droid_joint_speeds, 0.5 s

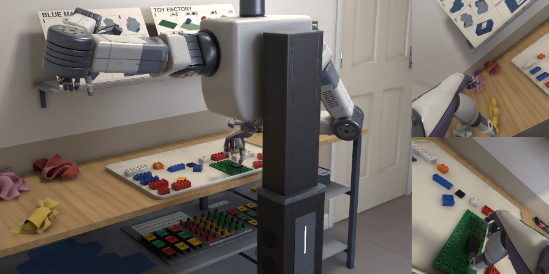R joints -12 35 -22 122 5 -63 41, 410 -221 45, 2 4 -100, 100 -2 2, 44, tips 15 7 120, 15 89 123, 6 44 69, -10 41 60, -22 39 55. L joints 67 106 -51 137 85 -66 37, 379 380 397, 0 0 -100, -100 0 0, 96, tips 15 12 123, 21 -106 124, 4 -106 125, -13 -107 122, -28 -104 102. Torso joints 786. Base. Camera -1052 956 658, 78 -56 -27, -59 -81 -3

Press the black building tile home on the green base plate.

[0.07, -0.08, -0.02, -0.11, -0.21, 0.15, -0.01, 0.48, 0.000, -0.001, 0.001, -0.001, 0.007, 0.001, 0.000, -0.001, 0.006, 0.000, 0.000, 0.008, 0.002, -0.001, 0.004, 0.00, 0.00, 0.00, 0.00, 0.00, 0.00, 0.00, 0.00, 0.000, 0.000, 0.000, 0.000, 0.000, 0.000, 0.000, 0.000, 0.000, 0.000, 0.000, 0.000, 0.000, 0.000, 0.000, 0.000, 0.000, 0.000, 0.000]
